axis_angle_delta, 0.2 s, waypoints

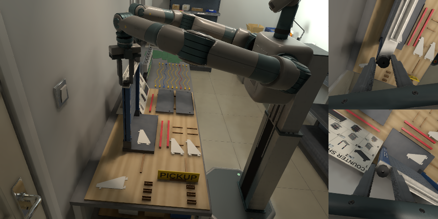R 752 -166 429, 0 0 -100, -41 91 0, 38. L 749 154 429, -1 0 -100, -85 -53 1, 38. Base. Camera 550 1064 861, 1 -85 -53, -100 -6 7

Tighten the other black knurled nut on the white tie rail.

right position: 0.0 0.0 0.0; rotation: -0.03 0.12 -0.99 0.6; gripper: 0.0
left position: 0.0 0.1 0.0; rotation: -0.03 -0.01 -1.00 0.6; gripper: 0.0
base: 0.0 0.0 0.0
